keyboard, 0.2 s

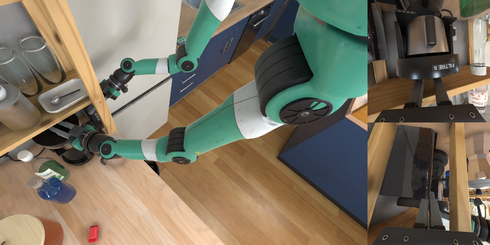R -299 649 414, -62 49 -61, 70 0 -71, 3. L -368 597 306, -90 19 39, -39 0 -92, 20. Base. Camera 1763, 12 85 51, 99 -14 0

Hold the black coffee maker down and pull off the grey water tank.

R> d20 r11 w26 e7 x3
